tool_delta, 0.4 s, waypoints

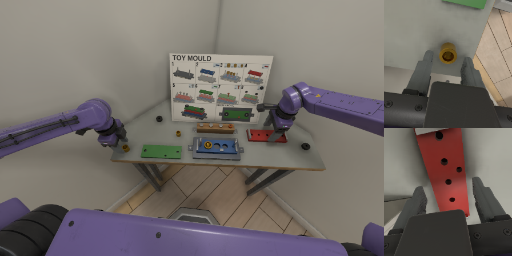R 342 558 361, 0 100 0, -4 0 -100, 71. L -291 560 293, 1 100 0, -4 0 -100, 44. Base. Camera 1423, 0 83 56, 100 0 0

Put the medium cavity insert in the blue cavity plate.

R500500500 L499500514500499500500
